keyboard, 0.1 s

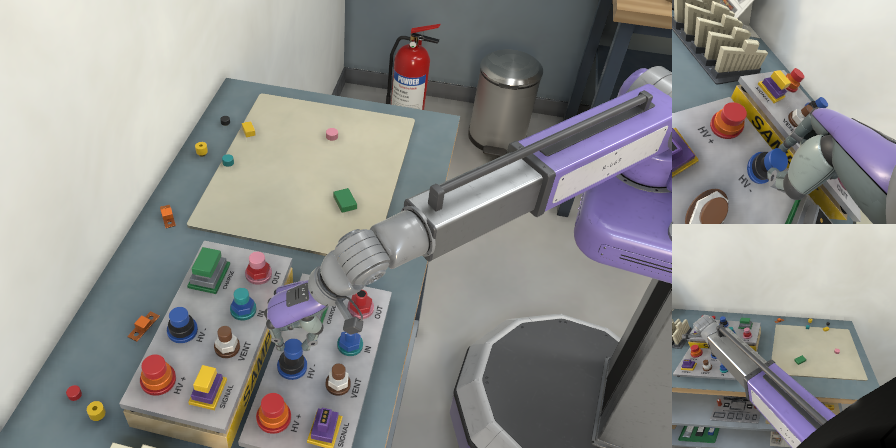R -66 992 670, 0 100 0, -100 0 -3, 10, tips 15 23 122, 16 64 123, 7 33 70, -8 29 64, -17 31 57. Base. Camera 1086, 1 72 69, 100 -1 0

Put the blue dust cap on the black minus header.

> a2 f1 w1 x10
